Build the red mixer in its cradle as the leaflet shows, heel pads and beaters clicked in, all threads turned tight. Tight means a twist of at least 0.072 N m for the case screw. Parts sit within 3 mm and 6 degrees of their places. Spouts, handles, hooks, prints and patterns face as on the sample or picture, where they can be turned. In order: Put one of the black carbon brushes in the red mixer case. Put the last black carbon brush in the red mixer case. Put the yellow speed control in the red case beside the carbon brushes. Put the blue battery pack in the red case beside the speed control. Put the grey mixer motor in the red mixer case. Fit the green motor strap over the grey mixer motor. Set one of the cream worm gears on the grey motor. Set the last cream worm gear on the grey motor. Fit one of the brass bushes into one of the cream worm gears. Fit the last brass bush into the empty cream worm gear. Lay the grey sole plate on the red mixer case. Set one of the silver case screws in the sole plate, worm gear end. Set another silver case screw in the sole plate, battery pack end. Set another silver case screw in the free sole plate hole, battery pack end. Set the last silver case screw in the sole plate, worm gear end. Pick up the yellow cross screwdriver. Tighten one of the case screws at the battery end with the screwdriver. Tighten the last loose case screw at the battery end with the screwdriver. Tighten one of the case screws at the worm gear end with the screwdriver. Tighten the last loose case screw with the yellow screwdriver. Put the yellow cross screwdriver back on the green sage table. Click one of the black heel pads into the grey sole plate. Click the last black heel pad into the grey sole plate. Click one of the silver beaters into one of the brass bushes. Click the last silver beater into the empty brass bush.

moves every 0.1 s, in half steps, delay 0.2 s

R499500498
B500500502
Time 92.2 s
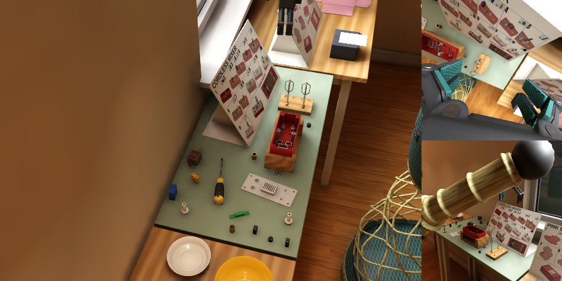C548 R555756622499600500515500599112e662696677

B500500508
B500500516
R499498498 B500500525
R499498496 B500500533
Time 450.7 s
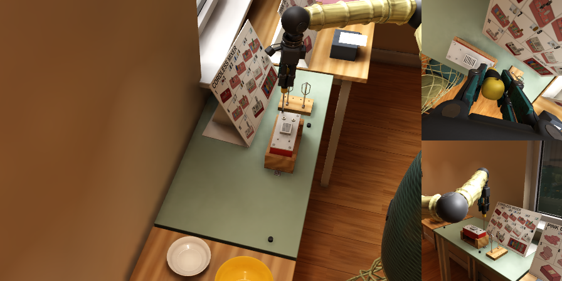C548 R552776573494600502518499598031e667740608

R499504498500600500500
R499504498500600500500
R500504500500602500500
R499504498500604500500e489496499
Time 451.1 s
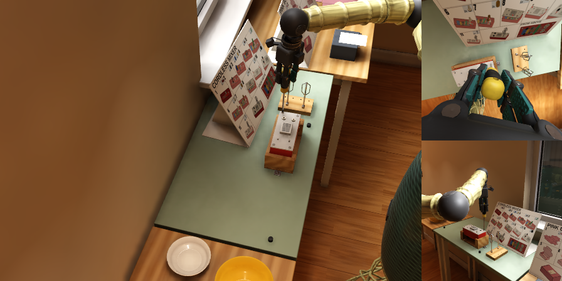C548 R552776573497600505580499560031e665739608

R499504498499606498500
R499504498500604500500
R499504498500594500500e494498500
R499504498500558500500
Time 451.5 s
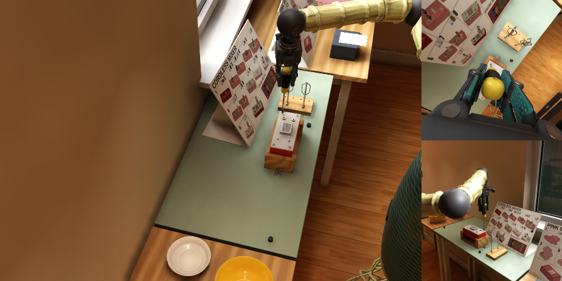C548 R551776573502600506598500478031e663736607

hold
hold
R500504500498500501500
R500496500498504501500
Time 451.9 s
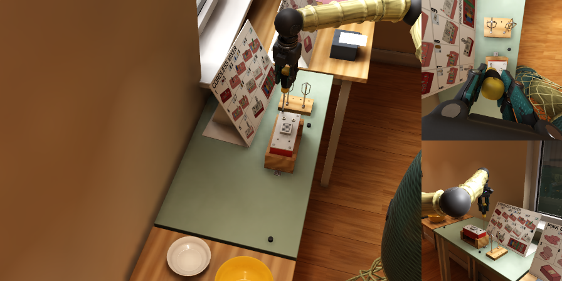C548 R551776573503600505584500446031e662736607

R499490498498498501500
R499490498500462500500
R501492497500420500500
R501496497500400500500e507510502
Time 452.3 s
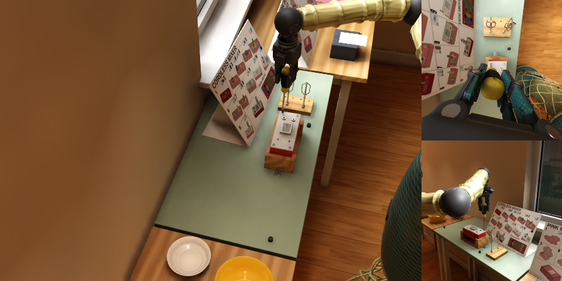C548 R551775573503600504584500446031e662736607

R499498498500398500500
R500500500500398500500
R499498498500398500500e509510501
R499498496498398501500
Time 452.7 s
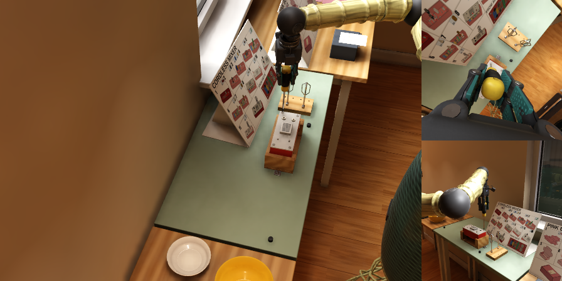C548 R552775573500600506600499509031e663737608

R499500498498396501500
R500500500500396500500e509510501
R501500497501398502500
R499498498501398502500
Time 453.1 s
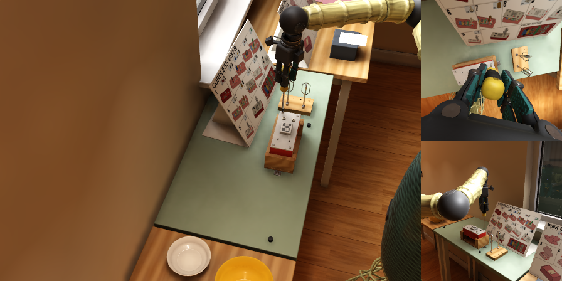C548 R551775573496600504558499581031e666739608

R499498498500396500500e507508502
R499498498500396500500
R499500498500398500500
R499498498500398500500e496508501
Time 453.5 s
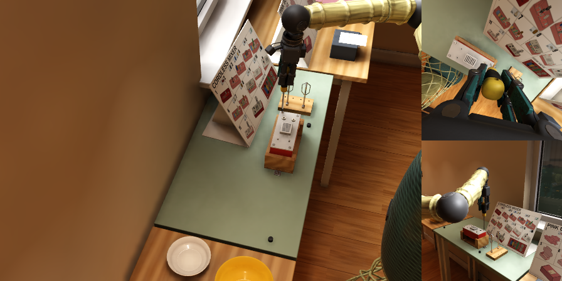C548 R552775573494600501495499600031e667740608

R499498498500396500500
R500500500500396500500
R500498500500398500500e492502501
R499498498500398500500
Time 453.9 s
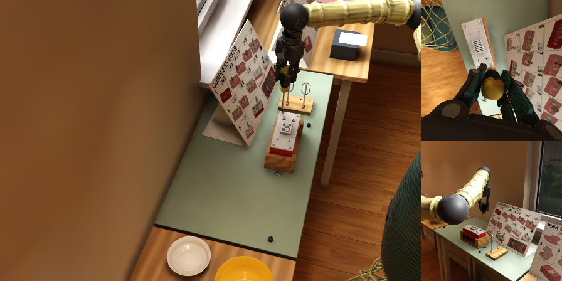C548 R552775573496600497427499568031e667741608

R499500498498396501500
R499500498498396501500e490506501
R500498500500398500500
R500498500500398500500
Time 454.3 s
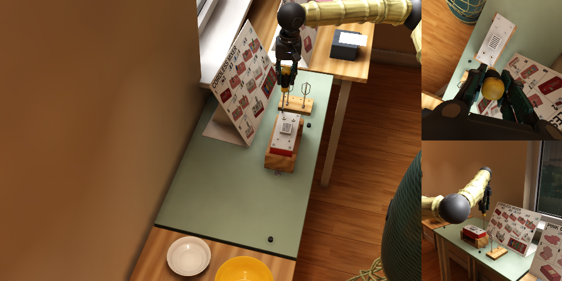C548 R551775573499600495400499498031e665741608

R499498498500396500500e485504501
R499498496501398502500
R499506498500420500500
R500512500500452500500
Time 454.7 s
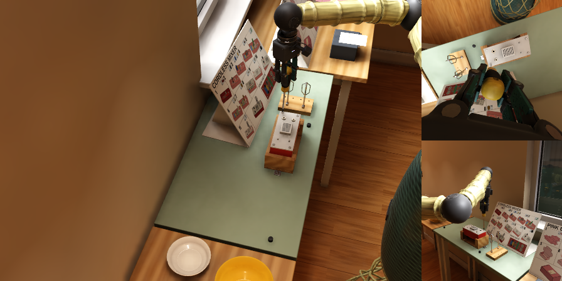C548 R551775573504600496436500423031e661743608

R500512500500506500500e503510501
R499506498500564500500e504508501
R499506498500596500500
R499506498500606500500
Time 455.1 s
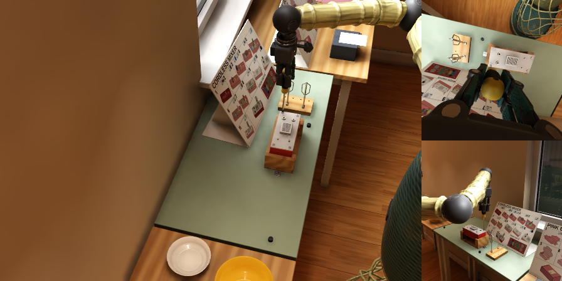C548 R551776573505600498457500410031e661743608

R499506498500608500500e517502501
R499506498500608500500
R499506498500606500500
R499506498500606500500e515500499
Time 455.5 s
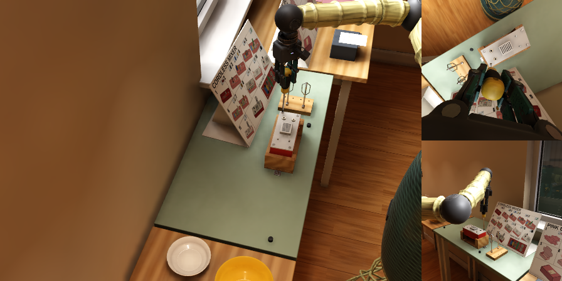C548 R551776573501600495404500472031e664742608

R499506498501604502500
R499506498501602502500
R499506498500602500500e511502501
R499506498500604500500
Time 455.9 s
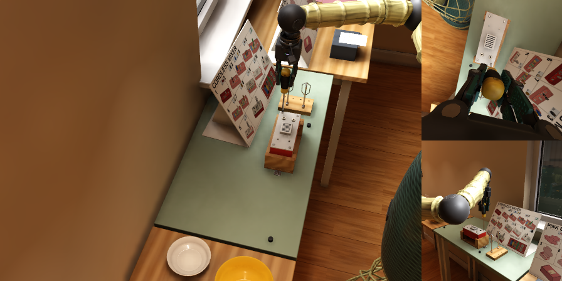C548 R552776573498600496407499537031e666742608

R497506499500604500500
R499506498500602500500e504502501
R499506498500602500500
R499506498500602500500
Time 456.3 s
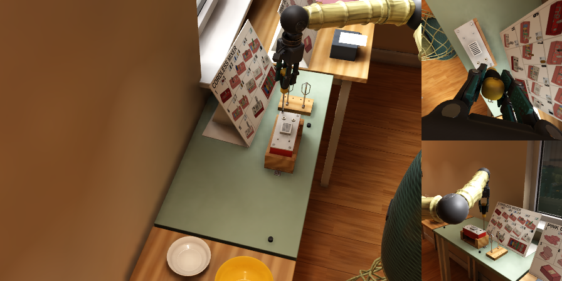C548 R551776573495600499457499590031e667741608

R499506498500602500500
R499506498500602500500e494498500
R500506500500604500500
R500506500498604501500
